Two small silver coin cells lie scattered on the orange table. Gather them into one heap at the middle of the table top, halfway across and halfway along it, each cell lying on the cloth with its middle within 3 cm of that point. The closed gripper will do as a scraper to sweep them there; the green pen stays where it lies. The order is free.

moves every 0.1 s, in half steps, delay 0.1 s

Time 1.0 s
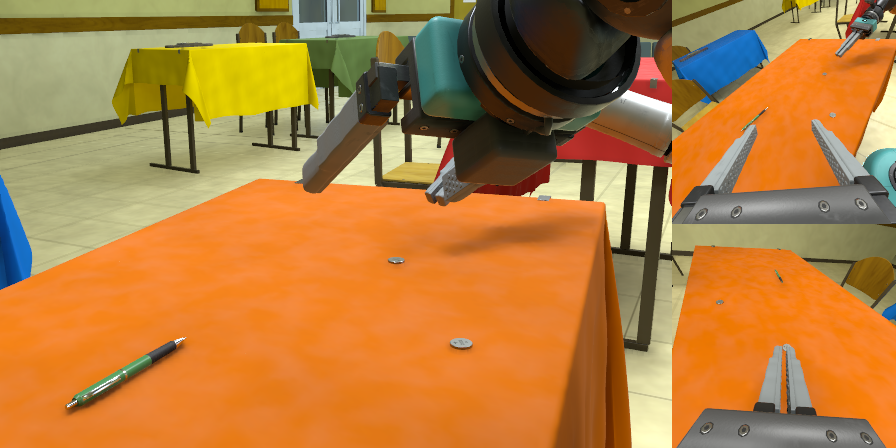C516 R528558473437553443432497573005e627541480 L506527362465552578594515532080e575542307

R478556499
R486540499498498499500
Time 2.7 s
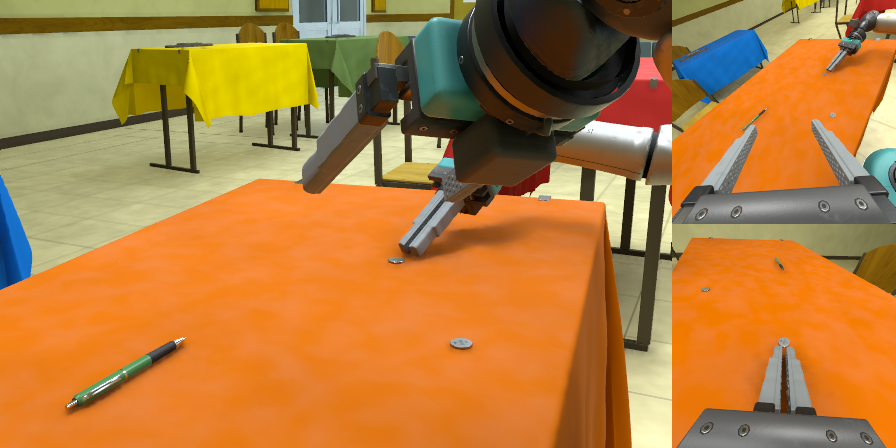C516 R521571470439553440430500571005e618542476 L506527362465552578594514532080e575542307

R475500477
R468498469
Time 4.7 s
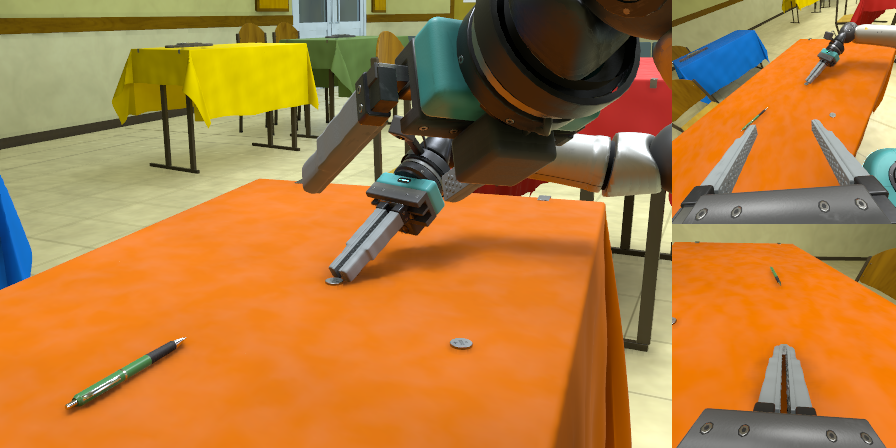C516 R500571450439553441431500572005e601542466 L506527362465552578594514532080e575542307

R465500467
R459500461
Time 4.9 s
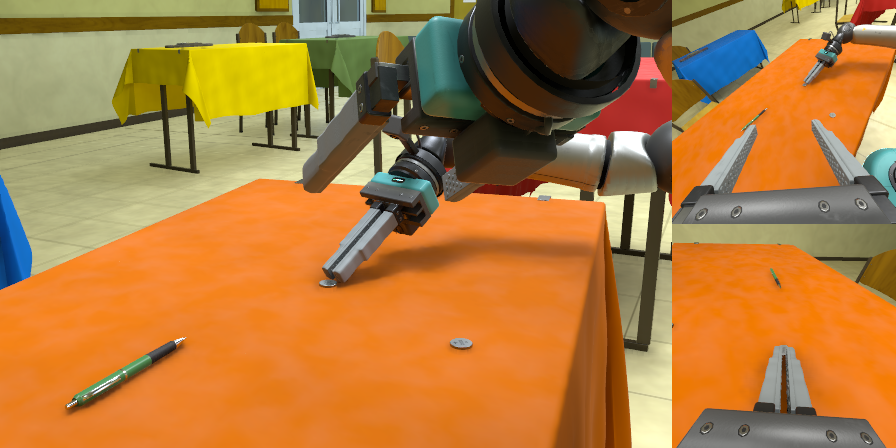C516 R497571447439553441430500572005e599541465 L506526362465552578594515532080e575542307

R456500455
R456500455
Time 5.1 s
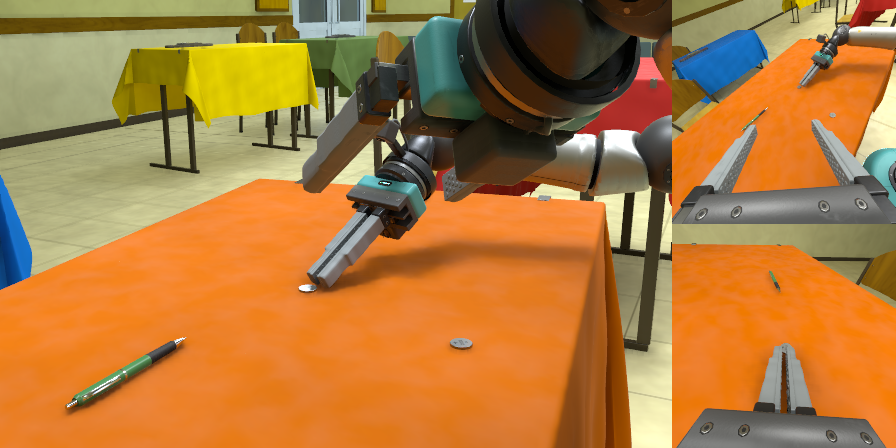C516 R493571443439553441430500572005e595540463 L506526362465552578594515532080e575542307

R456500458
R456500458
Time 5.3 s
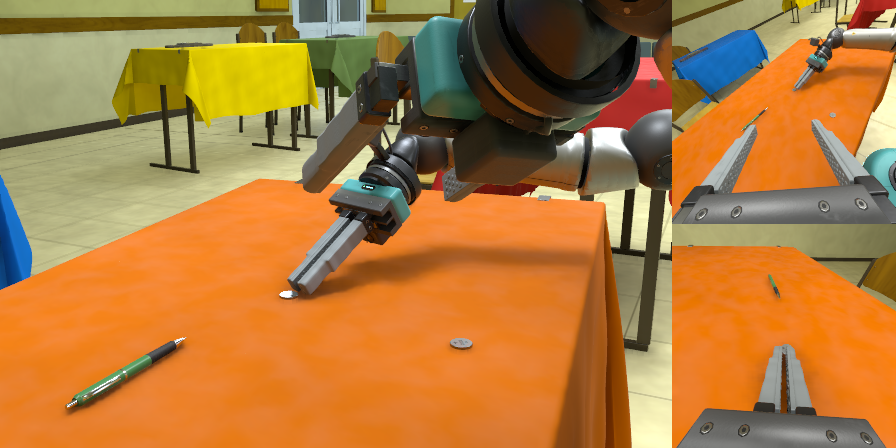C516 R488571438439553441430500572005e591538460 L506526362465552578594515532080e575542307

R463500463
R470502470
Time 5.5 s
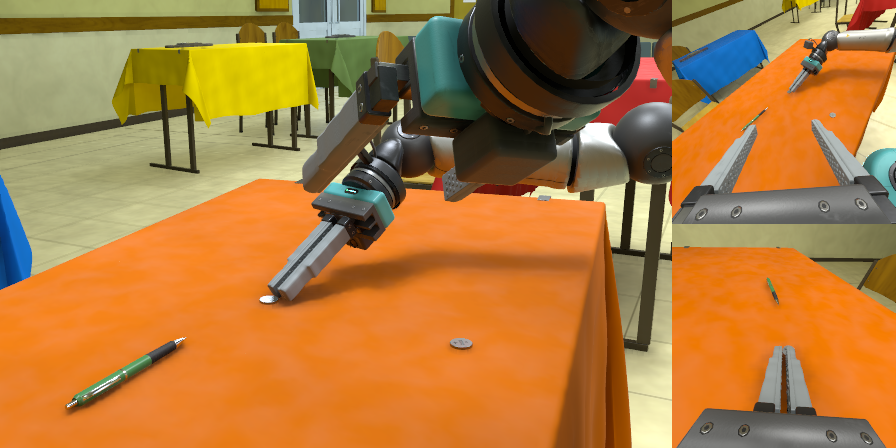C516 R483571433439553441430500572005e586536457 L506526362465552578594515532080e575542307

R478500479
R486502485
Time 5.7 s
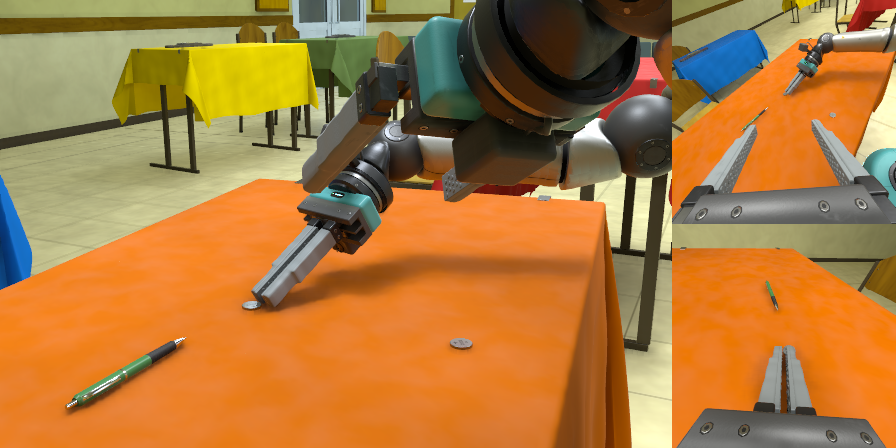C516 R480571430439553441430500572005e583533454 L506526362465552578594515532080e575542307

R493502493
hold
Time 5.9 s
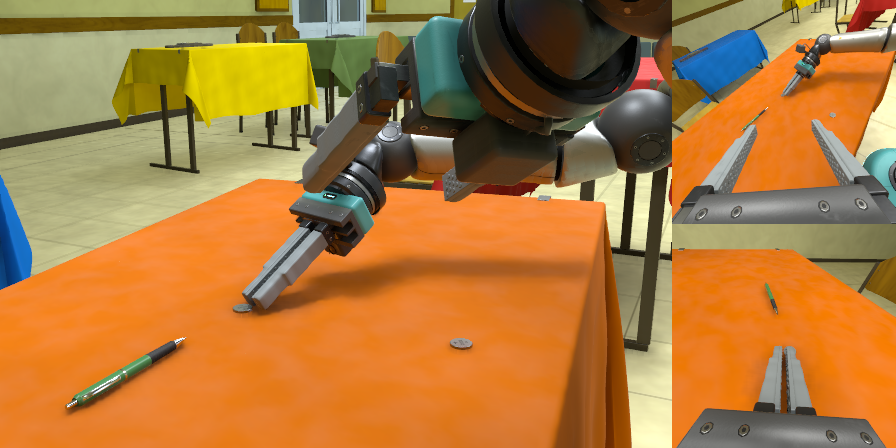C516 R478571428439553441431500572005e581532453 L506526362465552578594515532080e575542307

hold
hold
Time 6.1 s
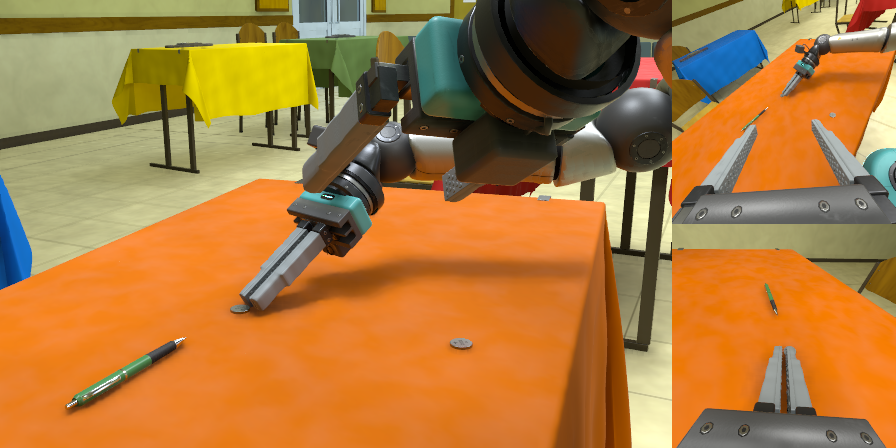C516 R478571428439553441431500572005e581532453 L506526362465552578594515532080e575542307

hold
R498500499e499492512
R500500497e500486524
